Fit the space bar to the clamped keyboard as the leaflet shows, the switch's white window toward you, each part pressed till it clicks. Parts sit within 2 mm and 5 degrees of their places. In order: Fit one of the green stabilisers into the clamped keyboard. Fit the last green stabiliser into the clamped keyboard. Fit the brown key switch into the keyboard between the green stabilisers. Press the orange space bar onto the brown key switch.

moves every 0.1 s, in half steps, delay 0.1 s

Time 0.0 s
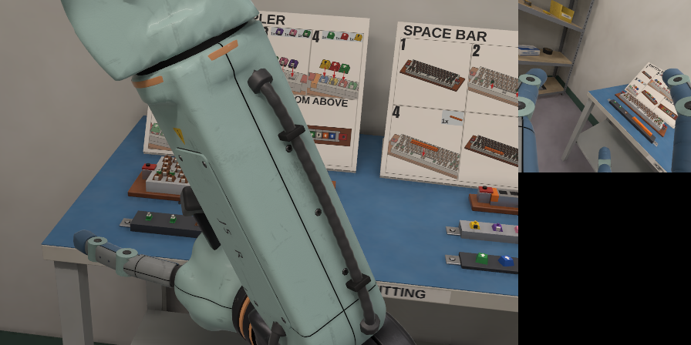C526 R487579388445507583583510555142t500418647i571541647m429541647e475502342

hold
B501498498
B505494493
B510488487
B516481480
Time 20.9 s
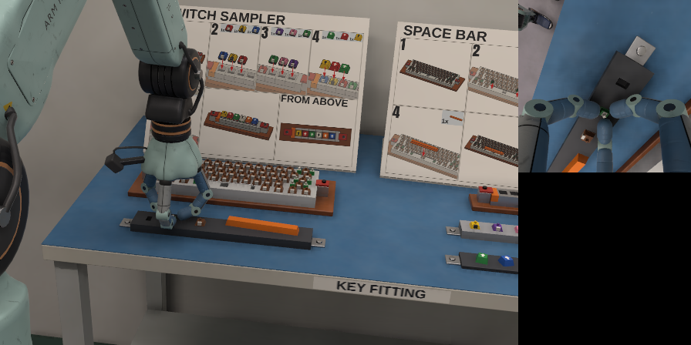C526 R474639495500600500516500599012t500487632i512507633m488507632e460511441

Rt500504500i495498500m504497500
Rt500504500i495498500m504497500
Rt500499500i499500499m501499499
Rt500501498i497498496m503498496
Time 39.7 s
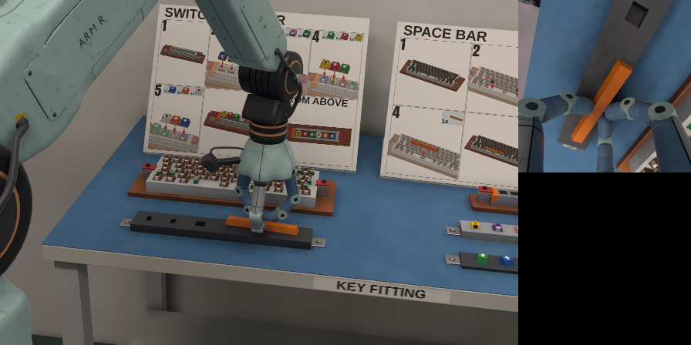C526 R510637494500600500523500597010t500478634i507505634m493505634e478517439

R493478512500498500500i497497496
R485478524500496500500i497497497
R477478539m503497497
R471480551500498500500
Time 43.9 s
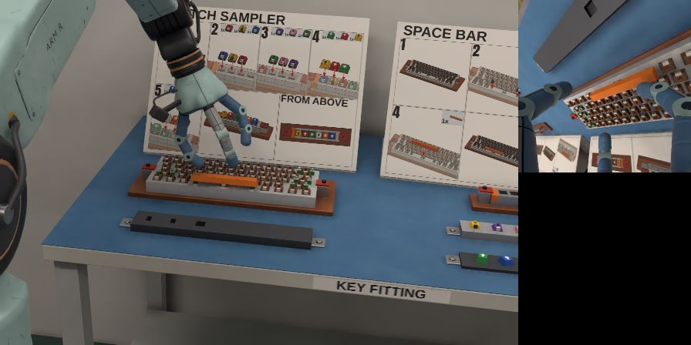C526 R493618520544589491471524593087t500449647i544526647m456526646e454523449

R491466461482438468500t500498500
R491470456481438470500
R492472452481438472500
R494474447481438476500
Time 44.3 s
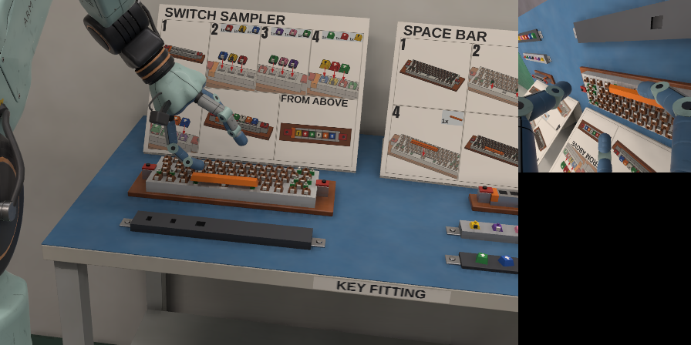C526 R492610512566575505442547566088t500447647i545526647m455526646e447509441

R493476442482438480500
R493482444483444483500
R495486449484450486500
R495490460486460491500
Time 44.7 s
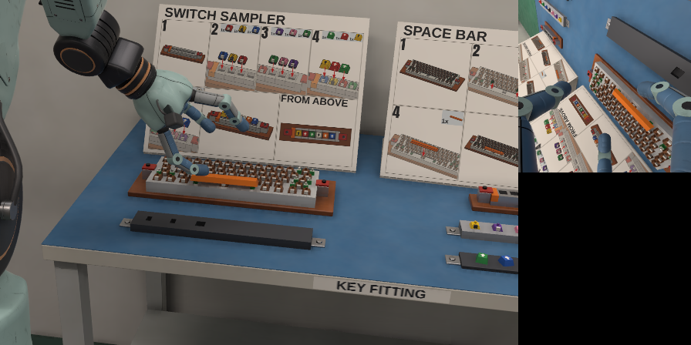C526 R490605500570566528428564528089t500447647i545526647m455526646e445495430

R496492469491472495500
R498496482495484496500
hold
hold
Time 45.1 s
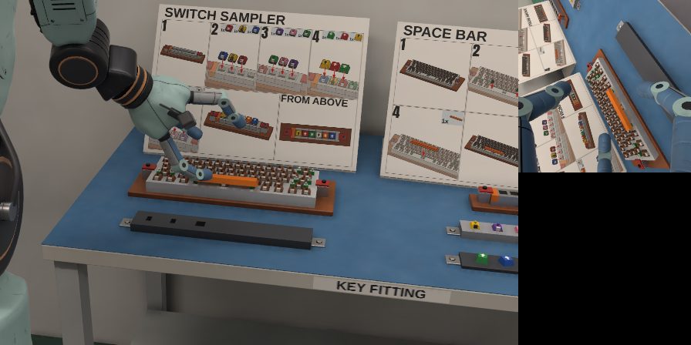C526 R489603494566564539428569506089t500447647i545526647m455526646e446489423

hold
hold
hold
hold
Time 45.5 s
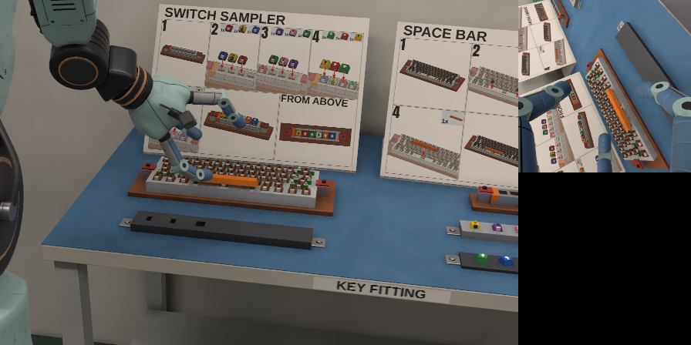C526 R489603494566564539428569506089t500447647i545526647m455526646e446489423

hold
hold
hold
hold
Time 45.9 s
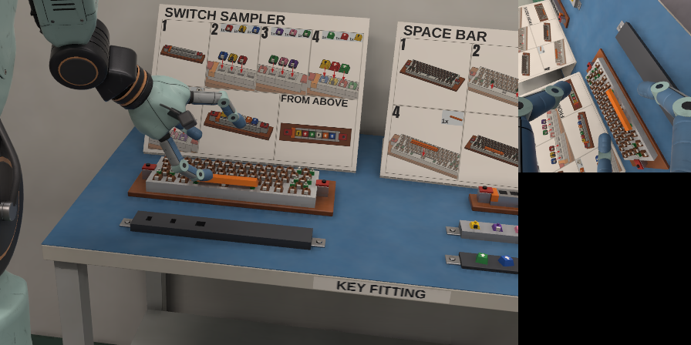C526 R489603494566564539428569506089t500447647i545526647m455526646e446489424

hold
hold
hold
hold
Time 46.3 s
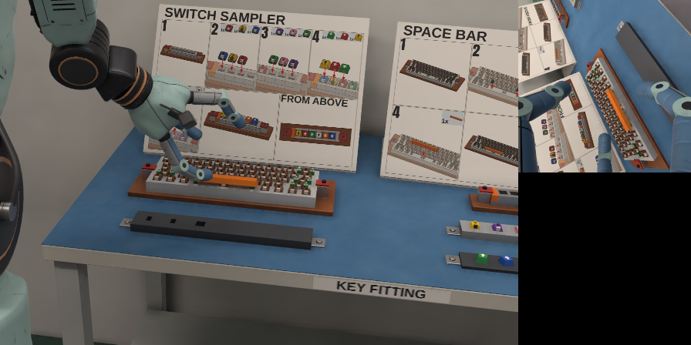C526 R489603494566564539428569506089t500447647i545526647m455526646e446489424

done
